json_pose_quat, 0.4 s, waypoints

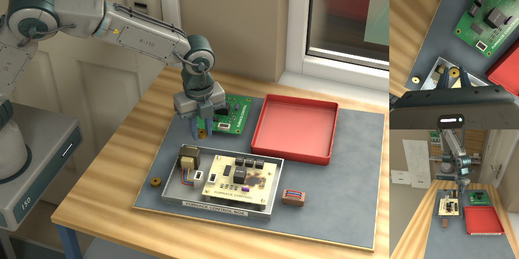R 541 180 84, 1 0 -100, 72 69 0, 24. Base. Camera 1000 -872 1122, -31 68 -67, 93 37 -5
{"arm": {"position": [0.541, 0.180, 0.084], "rotation": [0.003, 0.392, 0.920, 0.000], "gripper": 0.024}, "base": [0.000, 0.000, 0.000]}

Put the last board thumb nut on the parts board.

{"arm": {"position": [0.508, 0.197, 0.084], "rotation": [0.004, 0.721, 0.693, -0.001], "gripper": 0.017}}
